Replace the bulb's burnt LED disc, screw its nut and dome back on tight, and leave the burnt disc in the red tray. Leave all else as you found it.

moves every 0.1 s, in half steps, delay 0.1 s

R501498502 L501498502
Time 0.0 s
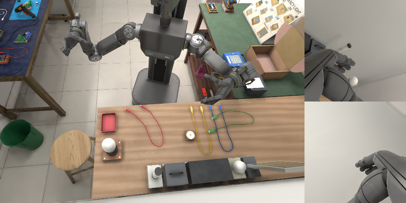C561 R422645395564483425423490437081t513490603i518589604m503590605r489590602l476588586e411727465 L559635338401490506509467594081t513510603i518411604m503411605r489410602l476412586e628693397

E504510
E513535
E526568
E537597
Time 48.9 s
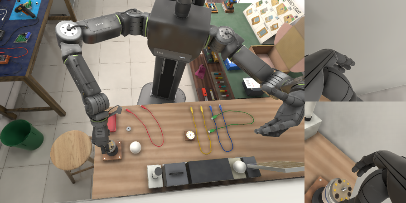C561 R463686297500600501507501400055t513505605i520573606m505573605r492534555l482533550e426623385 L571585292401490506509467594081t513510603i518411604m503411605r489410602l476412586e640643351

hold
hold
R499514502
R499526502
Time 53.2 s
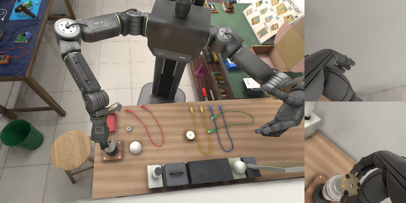C561 R461684304500600500503500400037t513513605i520563606m505563606r492535548l482535544e422622391 L571585292401490506509467594081t513510603i518411604m503411605r489410602l476412586e640643351

R469506636500520500500e445512605
R467522639500522500500e450522608
R473554620502522499500
R480590595502522499500
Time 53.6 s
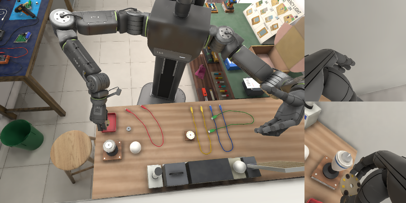C561 R456686322500600499493499400037t513513605i520563606m505563606r492535548l482535544e415624404 L571585293401490506509467594081t513510603i518411604m503411605r489410602l476412586e640643351

R486620567502520499500
R492634544500518500500
R496628528500516500500
R498614521500514500500
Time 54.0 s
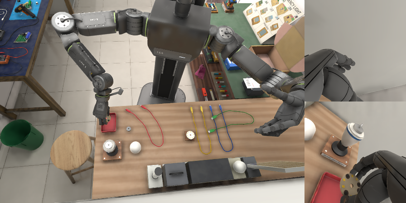C561 R454704333500600500482500402037t513513605i520563606m505563606r492535548l482535544e412632411 L571585292401490506509467594081t513510603i518411604m503411605r489410602l476412586e640643351

R498586515500510500500
R499562511
R500544506500504500500
R501536504t500506499i499497499m500496499
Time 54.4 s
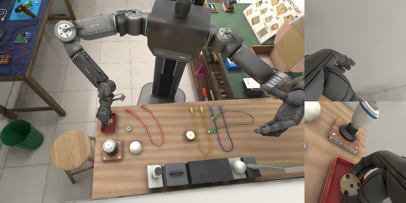C561 R454718335500600500477500403037t513513605i520563606m505563606r492535548l482535544e413639407 L571585292401490506509467594081t513510603i518411604m503411605r489410602l476412586e640643351

R501524502t500502500i500499500m500499500
Rt500499500i500501500m500501500
Rt500499500i500502500m500502500
R499500502t500499500i500502500m500502500
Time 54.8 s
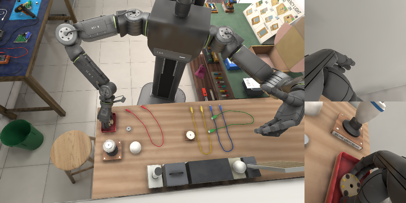C561 R454722335500600500476500403040t513512605i520564606m505564606r492535548l482535544e413641406 L571585292401490506509467594081t513510603i518411604m503411605r489410602l476412586e640643351

Rt500498500i500503500m500503500
Rt500496500i500504500m500504500
Rt500498500m500505500
hold
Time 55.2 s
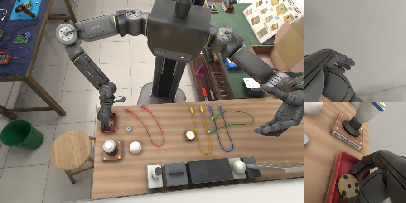C561 R454722335500600500476500403046t513509605i520568606m505567605r492535548l482535544e413641406 L571585292401490506509467594081t513510603i518411604m503411605r489410602l476412586e640643351

Rm500503500
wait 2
R501476502
R501452502500498500500
R504430501500492500500i500501500r500500502l500500501
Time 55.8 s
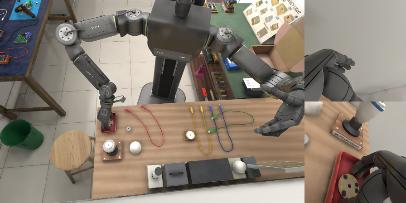C561 R454721335500600500476500403048t513509605i520569606m505571605r492535548l482535544e413640407 L571585292401490506509467594081t513510603i518411604m503411605r489410602l476412586e640643351

R515426500500486500500t500497500i500504500m500502500r500500503l500498502
R548438494500476500500m500503500r500499503l501498503
R586458488500470500500m500502500l501499503
R616478485500466500500r500500502l501499502e530488423
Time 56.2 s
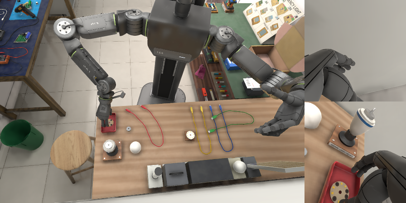C561 R456711335500600500482500402053t513507605i520572606m505572605r492535551l482533546e412637409 L571585293401490506509467594081t513510603i518411604m503411605r489410602l476412586e640643351

R630490483500468500500r500500502e539492405
R637496483499468498500l500500502e550494398
R639498483499468498500r499500502l500500501
R639498483499466498500l500500501
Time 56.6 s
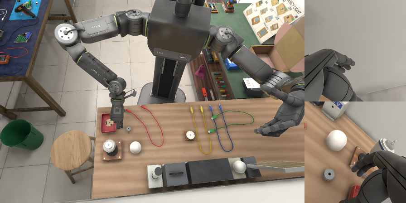C561 R475708332499600500500500400054t513506605i520573606m505573605r492534553l483532548e417636396 L571585292401490506509467594081t513510603i518411604m503411605r489410602l476412586e640643351

R639498483500466500500l500500501
R638498481499466498500e577502407
R637500483499468498500r500499501l500501501e583502411
R637498483499468498500e590502416
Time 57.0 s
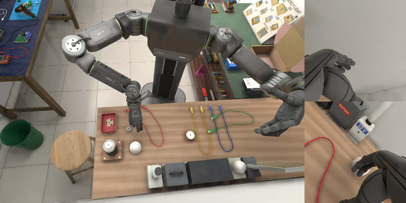C561 R497708329499600500518500402054t513506605i520573606m505573605r491534555l482532550e428636380 L571585292401490506509467594081t513510603i518411604m503411605r489410602l476412586e640643351

R637498483499468498500e592504423
R636498481500466500500e596504428
R636498481499466498500e602504437
R636498481499466498500e606504442
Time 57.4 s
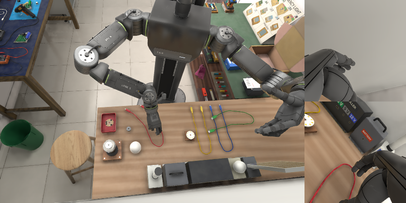C561 R519709325500600501536501407054t513506605i520573606m505573605r491534556l482533550e443636367 L571585292401490506509467594081t513510603i518411604m503411605r489410602l476412586e640643351

R637498483498468499500e608504450
R637498483498468499500e611504457
R635498484498468499500
R630500483499468498500
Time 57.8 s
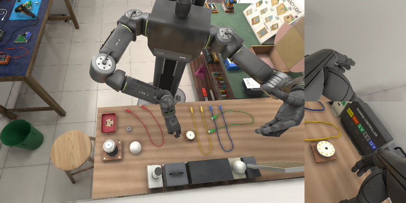C561 R542709322500600500552501415054t513506605i520573606m505573605r491534556l482533550e460637358 L571585292401490506509467594081t513510603i518411604m503411605r489410602l476412586e640643351

R620506484499468498500
R588518487499474498500e570544490
R552530491498480499500e539560499
R520528496498488499500
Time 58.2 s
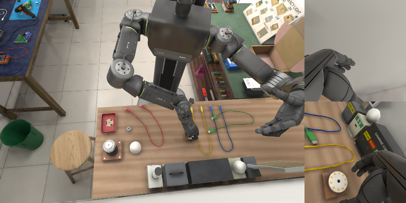C561 R562710320500600501566501425054t513506605i520573606m505573605r491534556l482533550e477639354 L571585292401490506509467594081t513510603i518411604m503411605r489410602l476412586e640643351

hold
hold
R499502502
hold
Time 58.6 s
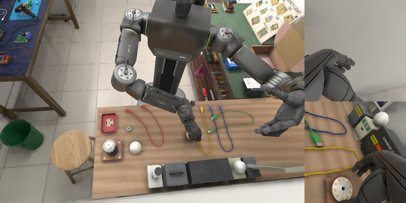C561 R564713319500600500570500429054t513506605i520573606m505573605r491533556l482533550e479645355 L571585292401490506509467594081t513510603i518411604m503411605r489410602l476412586e640643351

hold
R499508504
R502516506e503528503
R502522506e501534504
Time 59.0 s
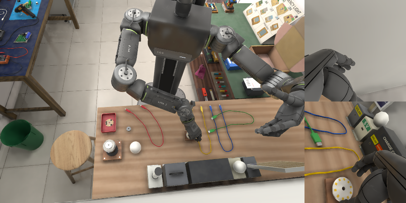C561 R564714319500600500570500429054t513506605i520573606m505573605r491533556l482533550e479647355 L571585292401490506509467594081t513510603i518411604m503411605r489410602l476412586e640643351

R501524504e502538506
R499522502e502534506
R498520501e504526505
Re503516503
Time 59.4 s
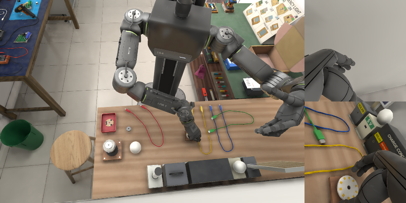C561 R565717319500600500570500429054t513506605i520573606m505573605r491533556l482533550e479651355 L571585292401490506509467594081t513510603i518411604m503411605r489410602l476412586e640643351

R499508502
hold
Rt499503500i500498500m500497500
Rt499508500i500492500m500492500
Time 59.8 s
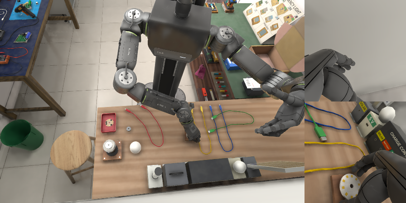C561 R565720319500600500570500429054t513506605i520573606m505573605r491534556l482533550e479653356 L571585292401490506509467594081t513510603i518411604m503411605r489410602l476412586e640643351

Rt500512500i500489500m500488500
Rt500511500i500489500m500489500
Rt500503499i499500499m500499499r500500499l500500499
Rt500507499i499500500m500499499r500500497l500500498
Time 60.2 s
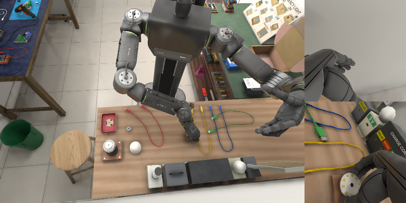C561 R565720319500600500570500429038t513513605i521564606m505564606r491534556l482533550e479653356 L571585292401490506509467594081t513510603i518411604m503411605r489410602l476412586e640643351

Rl501500498
Rt501508499i500496500m500495499r500500497l501500498
Ri500494499m500494499l501500498
Rr500500498l500500498
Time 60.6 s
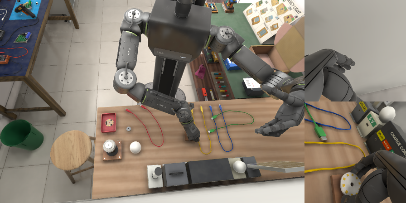C561 R565720319500600500570500429038t513515604i520565606m505565605r491533553l482533548e479653356 L571585292401490506509467594081t513510603i518411604m503411605r489410602l476412586e640643351

Rt500507499i499496499r500500498l500500498
Rt500508499r500501498
hold
R499492502m500496499r500501499l500501499
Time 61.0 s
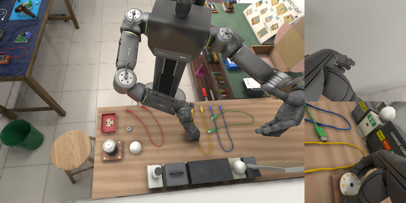C561 R565720319500600500570500429037t513514604i520564605m505564605r492534550l482533546e479653356 L571585292401490506509467594081t513510603i518411604m503411605r489410602l476412586e640643351

R497484503
R497474503
R497468503r500501499l500501499
R494454502
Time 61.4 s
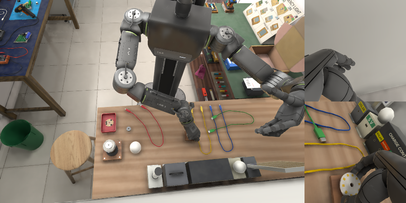C561 R565717319500600500570500429038t513514604i520564605m505564605r492535549l482534545e478651356 L571585292401490506509467594081t513510603i518411604m503411605r489410602l476412586e640643351

R492434500
R479412498e476440495
R458396493500504500500
R430398487500514500500
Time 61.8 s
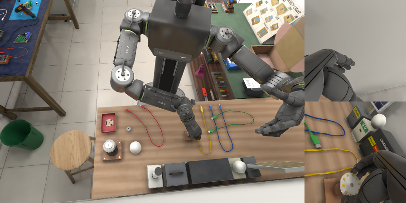C561 R563709319500600500570500429038t513514604i520564605m505564605r492535548l481535544e476647355 L571585292401490506509467594081t513510603i518411604m503411605r489410602l476412586e640643351

R401416483502524499500
R379440477502532499500
R366458474500536500500t499508499i500497500e403470532
R361466472500538500500e405472538
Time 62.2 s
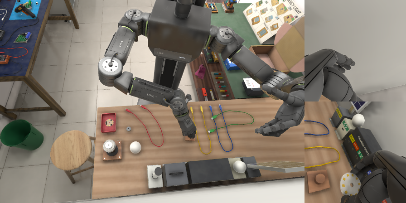C561 R550695316500600500563500422038t513514604i520564605m505564605r492535548l481535544e464637357 L571585292401490506509467594081t513510603i518411604m503411605r489410602l476412586e640643351

R359470472501538502500
R359472472501538502500
R359472472501538502500
R359472472500538500500
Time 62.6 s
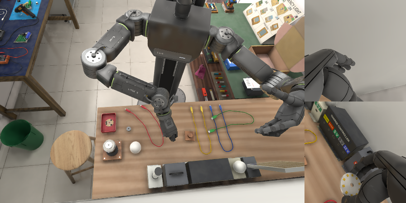C561 R528690311500600500545500411038t512514604i520564605m505564605r492535548l481535544e449633363 L571585292401490506509467594081t513510603i518411604m503411605r489410602l476412586e640643351

R357470473500538500500e430484552
R357470473500538500500e436484552
R359472474501538502500e444484550
R359474474501538502500e451486547
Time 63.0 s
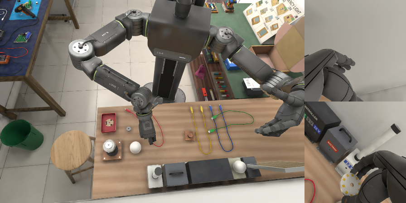C561 R506685306501600500525500403038t512514604i520564605m505564605r492535548l481535544e437631372 L571585292401490506509467594081t513510603i518411604m503411605r489410602l476412586e640643351

R359476472501538502500
R359482472500534500500
R361490472
R372504477500512500500
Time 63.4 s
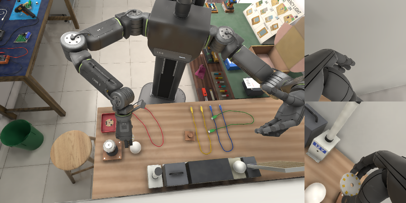C561 R483682302500600500505500400037t512514604i520564605m505564605r492535548l481535544e429630380 L571585292401490506509467594081t513510603i518411604m503411605r489410602l476412586e640643351

R394520481
R426532488
R457540494e495512506
R480538497e500510500
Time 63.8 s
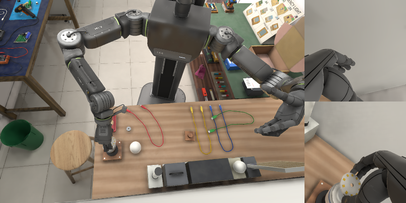C561 R465684298501600501500501400037t512514604i520564605m505564605r492535548l481535544e424632385 L571585292401490506509467594081t513510603i518411604m503411605r489410602l476412586e640643351

Re501508498
Rt501508499
hold
hold
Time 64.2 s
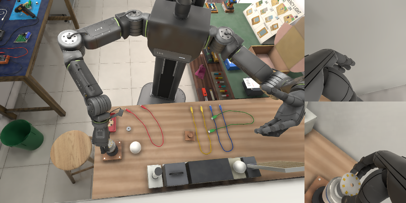C561 R462689297500600500500500400037t512514604i520564605m505564605r492535548l481535544e424634385 L571585292401490506509467594081t513510603i518411604m503411605r489410602l476412586e640643351

hold
R499504502
R499508504
R499510504
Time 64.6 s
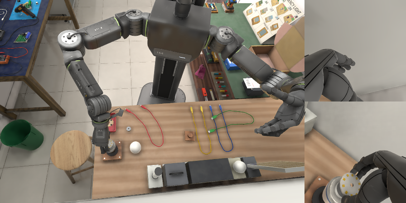C561 R462689297500600500500500400038t512514604i520564605m505564605r492535548l481535544e424634385 L571585292401490506509467594081t513510603i518411604m503411605r489410602l476412586e640643351

R501510504
R501508502
R501508502
hold
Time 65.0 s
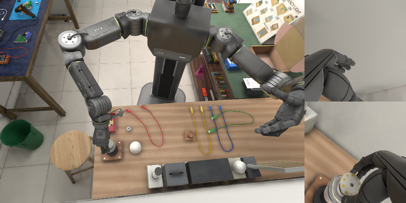C561 R462691297500600500500500400038t512514604i520564605m505564605r492535548l481535544e424635385 L571585292401490506509467594081t513510603i518411604m503411605r489410602l476412586e640643351

hold
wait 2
R499504502
R499510502
R499516502
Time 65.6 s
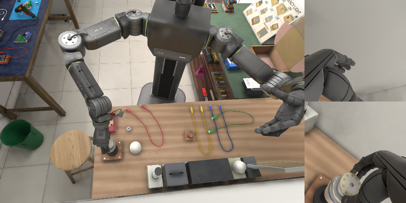C561 R462691298500600500500500400038t512514604i520564605m505564605r492535548l481535544e424635385 L571585292401490506509467594081t513510603i518411604m503411605r489410602l476412586e640643351

R501516502t501506499m500497499
Rt500502500i500499500m500499500
Rt500499500i500501500m500501500
Rt500499500i500502500m500501500
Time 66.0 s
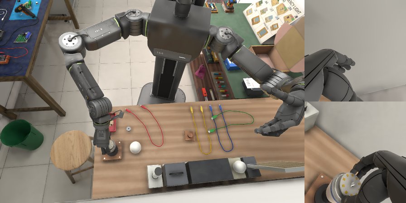C561 R462694297500600500500500400038t512514604i520564605m505565605r492535548l481535544e424636385 L571585292401490506509467594081t513510603i518411604m503411605r489410602l476412586e640643351

Rt500498500i500502500m500502500
Rt500498500i500503500m500502500
Rt500495500i500505500m500505500r500500501l500500501
Rt500496500m500504500r500500503l501498502
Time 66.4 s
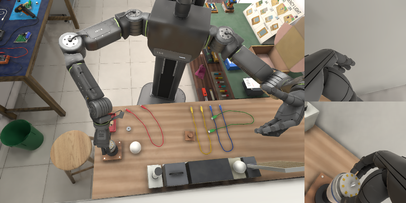C561 R462694297500600500500500400043t512512605i520567605m505567605r492535548l481535544e424636385 L571585292401490506509467594081t513510603i518411604m503411605r489410602l476412586e640643351

Rl500499502
Rr500500503l501498503
R499500502
Rr500500502l501499502
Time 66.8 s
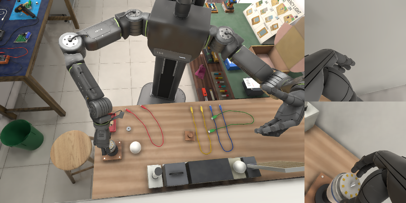C561 R463694297500600500500500400050t512508605i520571605m505571605r492535552l482533547e424636385 L571585292401490506509467594081t513510603i518411604m503411605r489410602l476412586e640643351

hold
Rr500500502l500500501
Rl500500501
Rr500499501
hold
R501492502r500499501l500501501
R501484502
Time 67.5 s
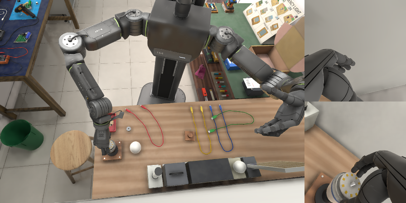C561 R462694298500600500500500400051t512508605i520571605m505571605r492534555l482532549e424636385 L571585292401490506509467594081t513510603i518411604m503411605r489410602l476412586e640643351

R501472502
R501464502
R501460502
R500460500
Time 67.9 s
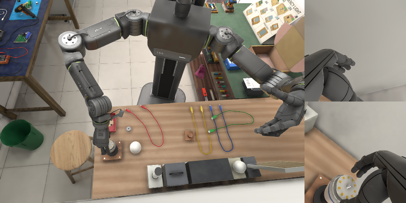C561 R463690297500600500500500400051t512508605i520571605m505571605r492534556l482533550e424635385 L571585292401490506509467594081t513510603i518411604m503411605r489410602l476412586e640643351

R499468502
R499478502
hold
hold
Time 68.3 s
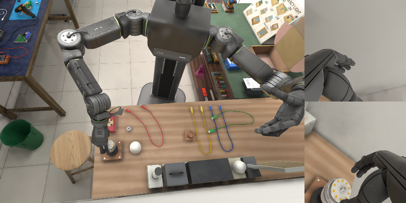C561 R462686297500600500500500400051t512508605i520571605m505571605r492534556l482533550e424633386 L571585292401490506509467594081t513510603i518411604m503411605r489410602l476412586e640643351

hold
hold
R513500523t500505500i500495500m500495500e496492507
R529502548500496500500
R546504580498494501500t500505500i500495500m500495500
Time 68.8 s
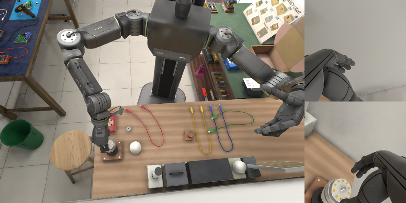C561 R463685299500600500500500400046t512510605i520568605m505568605r492534556l482533550e424633386 L571585292401490506509467594081t513510603i518411604m503411605r489410602l476412586e640643351

R559508602500492500500t500501500i500499500m500499500
R564522613500492500500t501506499i499497499m500497499r500500499l500500499
R564538613500490500500t500501500i500498500m500499500r499500500l500499500
R555568596502490499500t500502500i500498500m500498500r499500500e487530518
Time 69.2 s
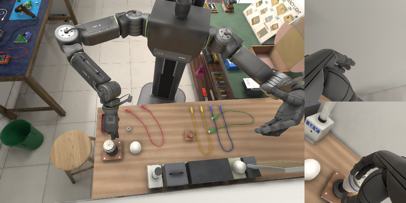C561 R472687314500600499504499400037t513515604i520564605m505564605r492534555l482533550e420633392 L571585293401490506509467594081t513510603i518411604m503411605r489410602l476412586e640643351

R545594576502490499500t500499500i500500501m500500501r500500501e496540507
R532614553502490499500e501546498
R521620538
R514606525500492500500i500500499m500500499l500501500
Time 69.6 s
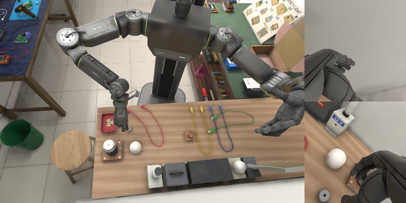C561 R479702325500600500509500400037t513515604i520564606m505564606r492534556l482532550e418638394 L571585292401490506509467594081t513510603i518411604m503411605r489410602l476412586e640643351

R507584519
R505550511
hold
R501508504
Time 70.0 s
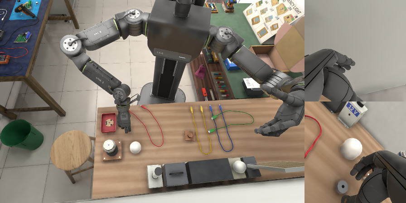C561 R481715328500600500512500401037t513514604i520564605m505564605r492534556l482533550e419646393 L571585292401490506509467594081t513510603i518411604m503411605r489410602l476412586e640643351

hold
hold
hold
R501510496
R502522493
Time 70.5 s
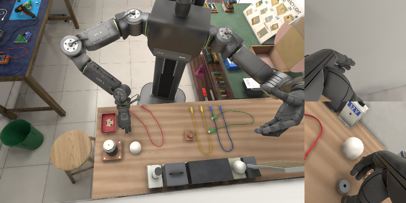C561 R481716328500600500512500401037t513514604i520564605m505564605r492534556l482533550e419647393 L571585292401490506509467594081t513510603i518411604m503411605r489410602l476412586e640643351

R502528491
R501528496
R501526498
R500524500
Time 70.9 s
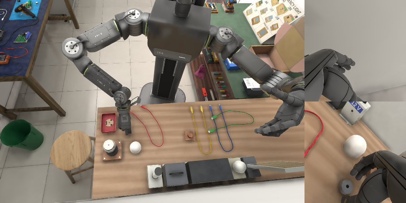C561 R481719327500600500512500401037t513514604i520564605m505564605r492534556l482533550e421649392 L571585292401490506509467594081t513510603i518411604m503411605r489410602l476412586e640643351

hold
hold
hold
Rt500502500i500498500m500498500
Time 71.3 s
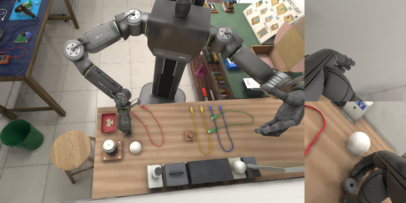C561 R481723327500600500512500401037t513514604i520564605m505564605r492534556l482533550e421650392 L571585292401490506509467594081t513510603i518411604m503411605r489410602l476412586e640643351

Rt500508500i500493500m500492500
Rt500512500i500489500m500489500
Rt500511500i500490500m500490500
Rt500503500i500499500m500499500r500500499
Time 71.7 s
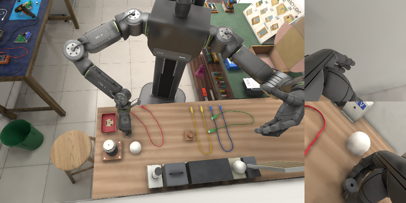C561 R481723327500600500512500401019t512523605i520555605m505554605r492534556l482533550e421650392 L571585292401490506509467594081t513510603i518411604m503411605r489410602l476412586e640643351

Rt501507498i499498499m500498499r500500498l501500498
Rt502513495i499495498m500495497r500500497
Ri499494498l501500498
R501500502t501513496i499492498m500493497r500500498l501500498
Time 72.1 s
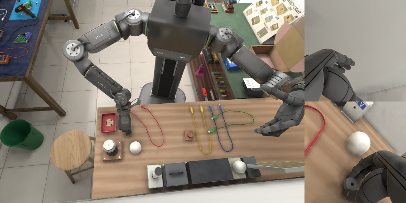C561 R481723327500600500512500401018t513525604i520556605m505555605r492534554l482533549e421650392 L571585292401490506509467594081t513510603i518411604m503411605r489410602l476412586e640643351

Rt501512497r500500498
Rr500500498l500500498
Rm499494498r500500498l500500498
hold
